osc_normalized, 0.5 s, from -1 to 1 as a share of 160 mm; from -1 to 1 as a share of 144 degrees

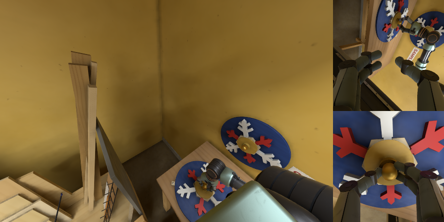R 242 -356 906, 0 0 -100, -77 -64 0, 21, tips 0 -19 145, 12 18 146, -12 19 146. L 154 36 1089, -4 -85 -53, 34 -51 79, 25, tips 0 21 145, 12 -20 147, -12 -20 147. Base. Head -26 39. Camera 127 -39 1690, 70 -34 -63, -44 -90 0

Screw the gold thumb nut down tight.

[-0.004, 0.000, -0.001, -0.002, 0.001, 0.163, 0.53, 0.000, -0.090, 0.025, 0.000, 0.066, 0.012, 0.000, 0.075, 0.017, 0.000, 0.000, 0.000, 0.000, 0.000, 0.000, 0.60, 0.000, 0.000, 0.000, 0.000, 0.000, 0.000, 0.000, 0.000, 0.000, 0.000, 0.000, 0.000, 0.000, 0.000]
